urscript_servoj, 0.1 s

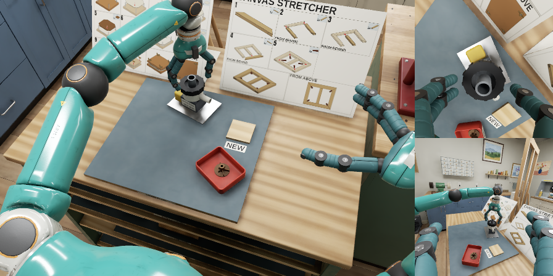R joints 69 47 38 123 107 -90 86, 412 -206 371, 37 93 -8, 93 -36 12, 126, tips 0 -75 146, 12 74 147, -12 74 147. L joints 123 44 -76 46 -83 102 -13, 656 183 129, -3 2 -100, 73 -68 -4, 81, tips 0 50 146, 12 -48 147, -12 -48 147. Torso joints 391. Base. Camera 16 -164 808, 54 26 -80, 38 -92 -5
servoj([1.2106, 0.8210, 0.6670, 2.1384, 1.8629, -1.5775, 1.4935]) # right
rq_move(0) # right
set_thumb([0.000, -0.075, 0.146]) # right
set_index([0.012, 0.074, 0.147]) # right
set_middle([-0.012, 0.074, 0.147]) # right
servoj([2.1453, 0.7651, -1.3336, 0.7998, -1.4495, 1.7836, -0.2348]) # left
rq_move(92) # left
set_thumb([0.000, 0.050, 0.146]) # left
set_index([0.012, -0.048, 0.147]) # left
set_middle([-0.012, -0.048, 0.147]) # left
set_torso([0.391])
set_base([0.000, 0.000, 0.0000])

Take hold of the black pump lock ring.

servoj([1.2081, 0.8188, 0.6675, 2.1386, 1.8624, -1.5783, 1.4916]) # right
servoj([2.1442, 0.7692, -1.3387, 0.7958, -1.4346, 1.7775, 0.2206]) # left
rq_move(91) # left
set_index([0.012, -0.049, 0.147]) # left
